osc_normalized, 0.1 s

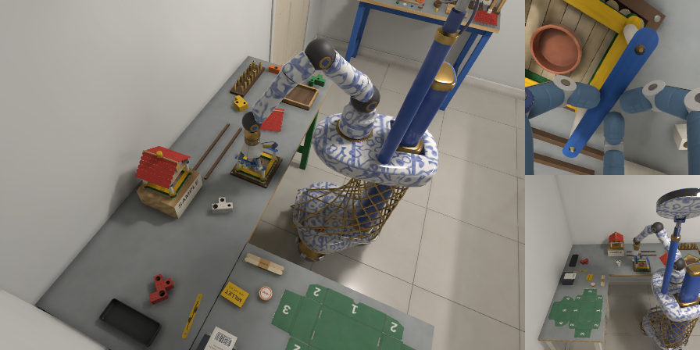R 466 228 94, -1 1 -100, 25 97 1, 17, tips 0 -20 133, 12 8 132, -12 8 132. Base. Camera 296 1075 1183, 9 -59 -80, -98 -18 3

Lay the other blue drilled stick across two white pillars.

[0.000, 0.001, -0.013, 0.000, 0.000, 0.000, 0.97, 0.000, 0.000, 0.000, 0.000, 0.000, 0.000, 0.000, 0.000, 0.000, 0.000, 0.000, 0.000]
